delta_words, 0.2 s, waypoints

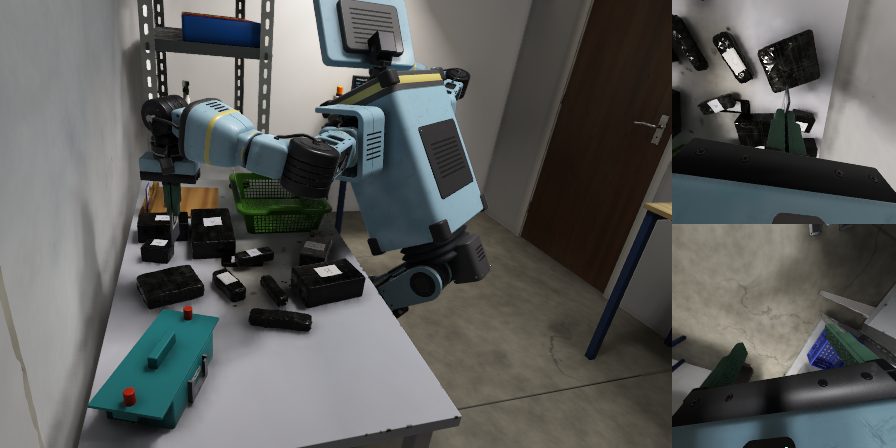R 182 367 1840, 0 100 0, -58 0 -81, 110. L -313 409 892, 0 100 5, -100 0 -5, 2. Base. Camera 1343, 4 41 91, 99 -11 0

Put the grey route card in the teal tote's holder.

R up 1 L right 21 up 1 near 48 cw 1 close 2 B500500500
